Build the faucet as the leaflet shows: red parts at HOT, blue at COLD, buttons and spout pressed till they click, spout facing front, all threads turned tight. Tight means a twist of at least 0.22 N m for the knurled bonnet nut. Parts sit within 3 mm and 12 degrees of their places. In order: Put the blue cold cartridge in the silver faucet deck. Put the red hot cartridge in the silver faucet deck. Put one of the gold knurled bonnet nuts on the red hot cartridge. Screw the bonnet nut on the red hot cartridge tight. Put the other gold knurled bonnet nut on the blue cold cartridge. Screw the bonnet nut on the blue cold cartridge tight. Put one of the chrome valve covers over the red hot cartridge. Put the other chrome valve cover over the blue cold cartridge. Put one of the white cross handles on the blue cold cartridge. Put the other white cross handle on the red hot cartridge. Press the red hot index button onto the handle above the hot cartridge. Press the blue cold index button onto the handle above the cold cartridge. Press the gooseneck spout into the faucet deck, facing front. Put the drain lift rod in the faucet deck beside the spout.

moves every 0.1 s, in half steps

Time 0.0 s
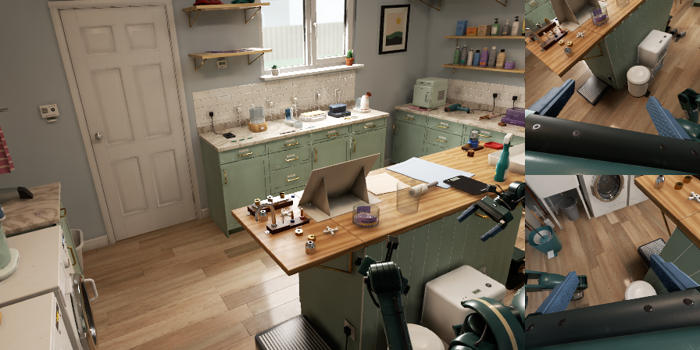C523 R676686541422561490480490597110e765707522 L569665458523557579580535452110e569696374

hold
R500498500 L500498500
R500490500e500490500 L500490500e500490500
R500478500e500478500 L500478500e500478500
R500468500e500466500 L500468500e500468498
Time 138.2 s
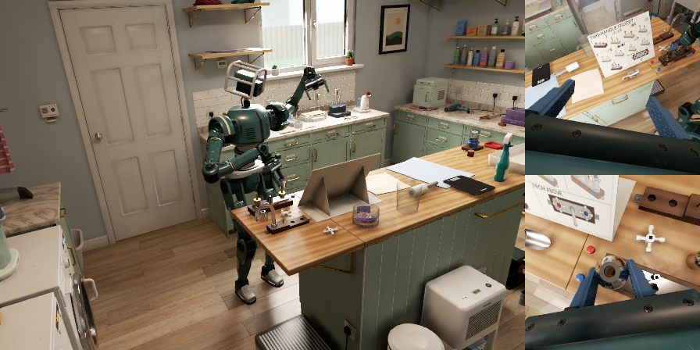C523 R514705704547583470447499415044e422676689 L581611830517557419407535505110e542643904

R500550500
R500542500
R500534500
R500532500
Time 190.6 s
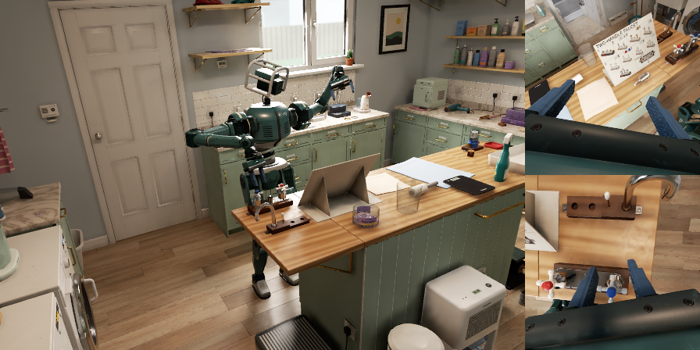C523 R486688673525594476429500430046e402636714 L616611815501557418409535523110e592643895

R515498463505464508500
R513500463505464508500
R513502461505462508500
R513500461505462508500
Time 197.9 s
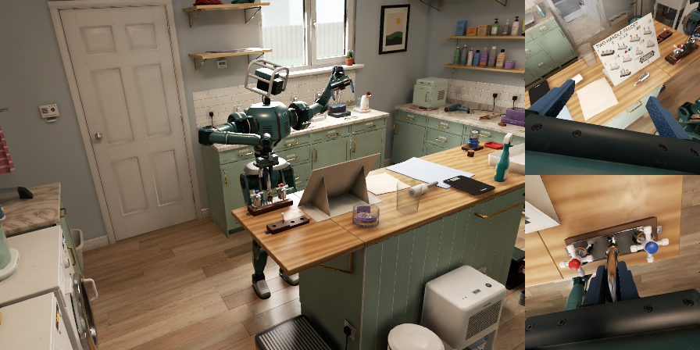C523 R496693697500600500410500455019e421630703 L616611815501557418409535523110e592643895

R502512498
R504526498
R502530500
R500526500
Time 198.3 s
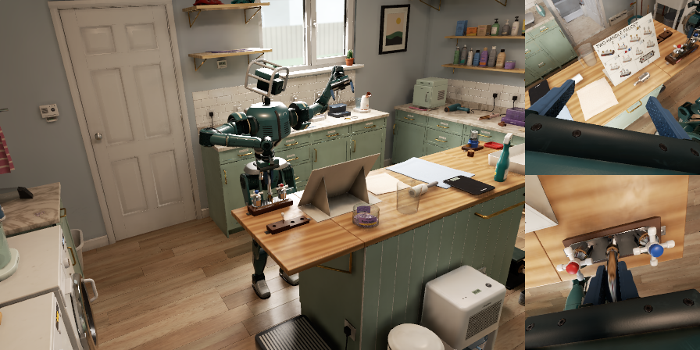C523 R496697698500600501411501455019e422632703 L616611815501557418409535523110e592643895

R500526498
R500526498
R500526498
R500524500
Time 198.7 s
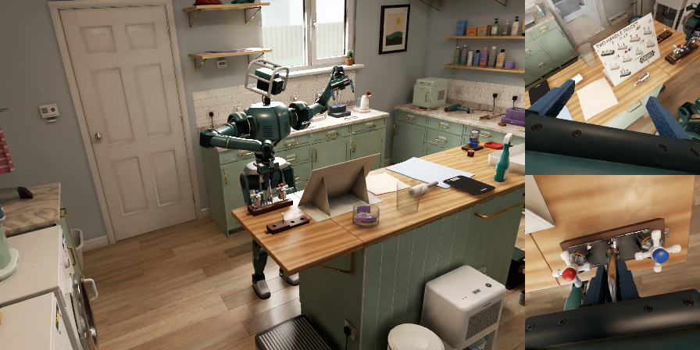C523 R496701697501600501411501455019e422634702 L616611815501557418409535523110e592643895

R498524502
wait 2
R498518502
R498508502
R498502502
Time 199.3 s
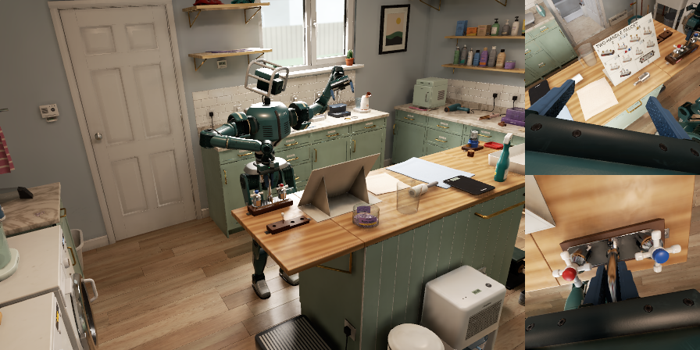C523 R496701697501600501411501455019e422634702 L616611815501557418409535523110e592643895

R498494502
hold
hold
hold
R500496502
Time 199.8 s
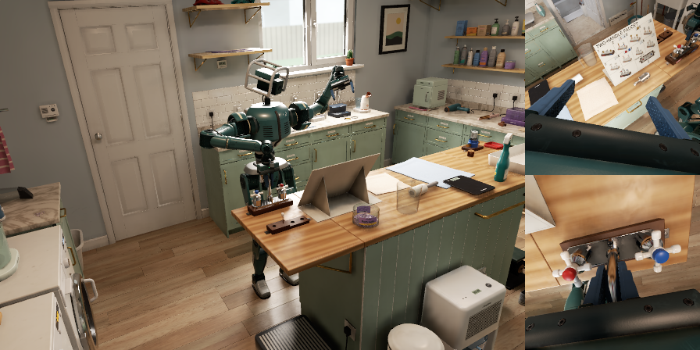C523 R496701697501600501411501455019e422634702 L616611815501557418409535523110e592643895

R500498502498500502521
hold
hold
hold
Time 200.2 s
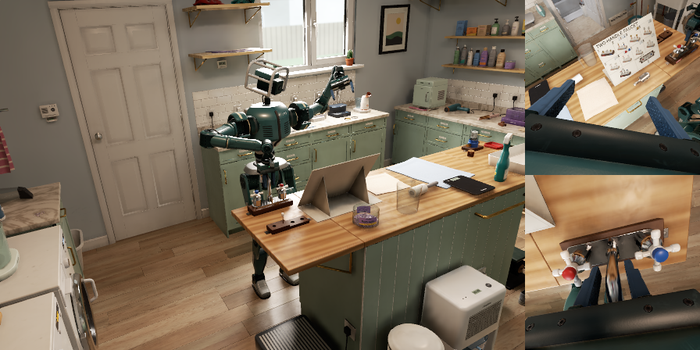C523 R496701697500600500411500455040e422634702 L616611815501557418409535523110e592643895

hold
hold
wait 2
R500480500
R500460500e498478504
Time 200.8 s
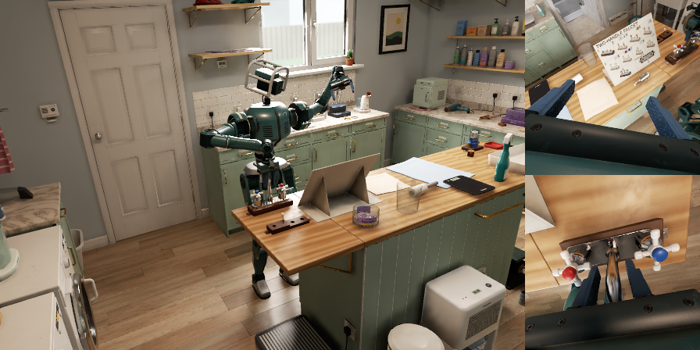C523 R496701697500600500411500455040e422633702 L616611815501557418409535523110e592643895

R500448500
R500446500
R500446498502502500500
R501448494502504500492
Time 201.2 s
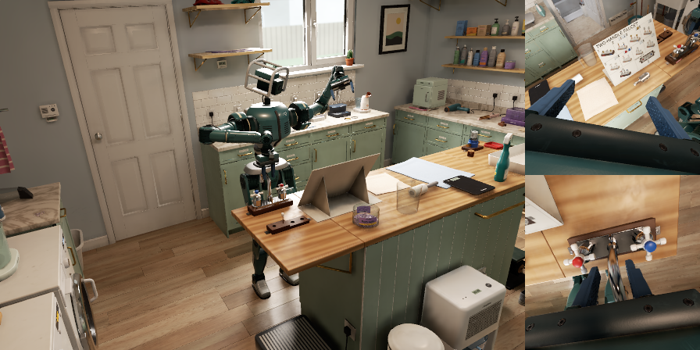C523 R496690697500600500411500455040e421629703 L616611815501557418409535523110e592643895

R504462482502514502500
R509478469504526502500
R512492459506534503500
R512500455508538503500
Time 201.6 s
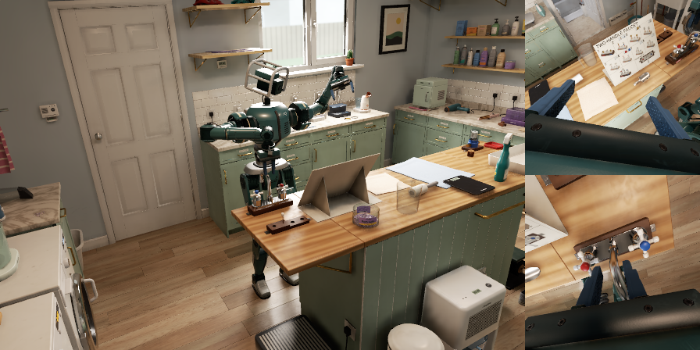C523 R497682693499600502405500468032e424627703 L616611815501557418409535523110e592643895

R512502455508538503500
R512500455506538501500
R512500455506538501500e523494494
R512500455506538501500
